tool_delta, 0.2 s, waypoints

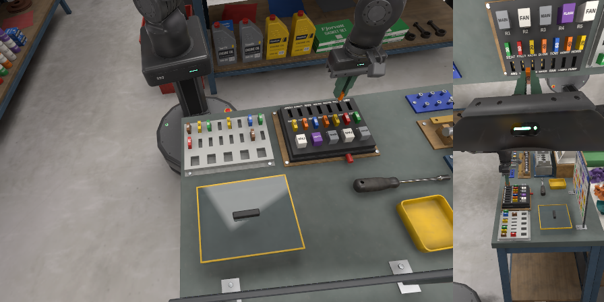R 259 486 457, -1 100 0, -100 -1 -10, 8. Base. Camera 588, -8 86 51, 100 9 0

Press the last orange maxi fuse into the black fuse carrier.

R501465511501500500492 B500500500
